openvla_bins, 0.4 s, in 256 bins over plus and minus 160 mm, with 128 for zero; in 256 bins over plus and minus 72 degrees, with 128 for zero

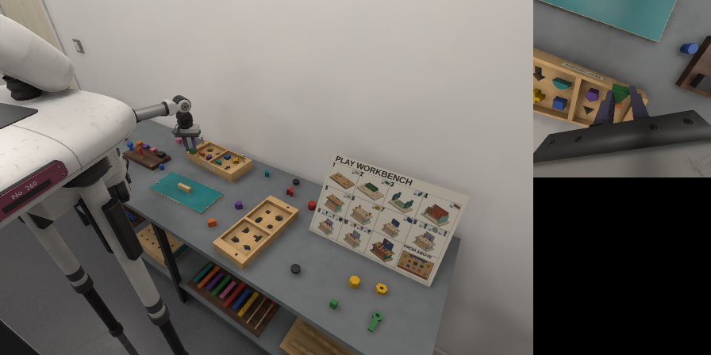R -361 -138 1401, 3 80 60, -100 -1 6, 26. Base. Camera 1651, -3 -80 -61

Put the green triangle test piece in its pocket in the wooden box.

189 111 155 129 135 133 36 128 128 128
